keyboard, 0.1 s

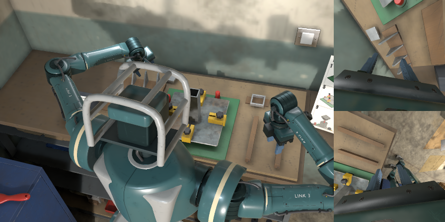R 266 1058 735, 0 100 0, 30 0 -96, 44. L -195 1107 1202, 7 92 39, -83 27 -48, 63. Base. Camera 1280, -7 76 65, 100 9 0

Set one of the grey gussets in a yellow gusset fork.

L> a12 f6 w10 i2 e8 j2
